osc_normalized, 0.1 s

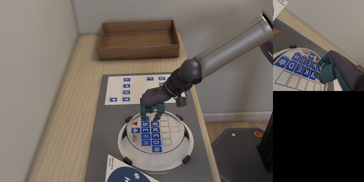R 618 290 84, 7 -1 -100, 99 -13 7, 7, tips 15 31 124, 15 63 127, 7 43 69, -10 41 60, -22 41 54. Base. Camera 636 947 750, 3 -77 -63, -100 0 -4

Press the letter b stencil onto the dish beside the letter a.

[0.046, -0.102, 0.019, 0.000, 0.000, 0.000, 0.87, 0.005, 0.015, 0.006, 0.002, -0.018, -0.002, 0.000, 0.000, 0.000, 0.000, 0.000, 0.000, -0.003, 0.004, 0.006, 0.000, 0.000, 0.000]
